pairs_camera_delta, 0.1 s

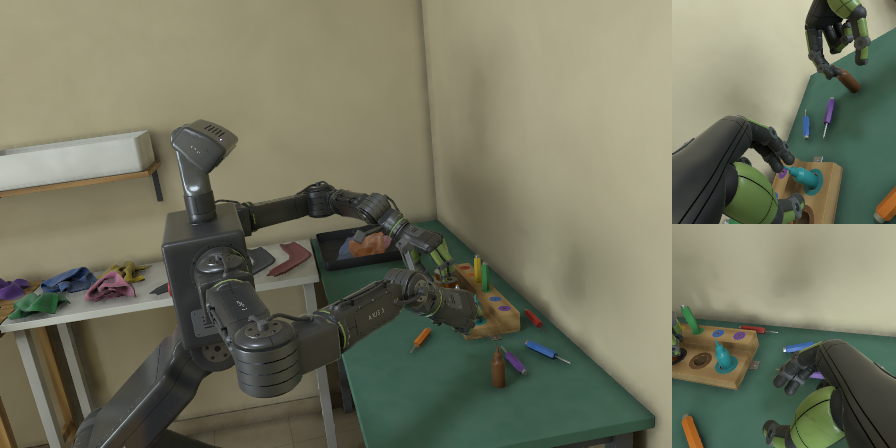R 234 194 1147, 7 55 83, 99 -13 1, 35, tips 15 22 124, 24 72 126, 6 71 125, -10 40 66, -22 39 59. L 237 125 1319, 45 88 18, -63 16 76, 30, tips 15 -25 124, 24 -69 125, 6 -69 125, -10 -40 66, -21 -39 60. Base. Camera 663, -12 -95 -29

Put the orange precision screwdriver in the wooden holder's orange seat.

R: position x=+0 y=+0 z=+0 grip=+1 thumb thumb_x=+0 thumb_y=+0 thumb_z=+0 index index_x=+0 index_y=+1 index_z=+0 middle middle_x=+0 middle_y=+1 middle_z=+0 little little_x=+1 little_y=+0 little_z=-1 | L: position x=-10 y=+17 z=-2 rotation rx=-3.2 ry=-4.1 rz=+5.6 grip=-1 thumb thumb_x=+0 thumb_y=+1 thumb_z=+0 index index_x=+0 index_y=-1 index_z=+0 middle middle_x=+0 middle_y=-1 middle_z=+0 ring ring_x=+0 ring_y=-1 ring_z=+0 little little_x=+1 little_y=+0 little_z=+0 | base forward=+0 left=+0 turn_left=+0.0
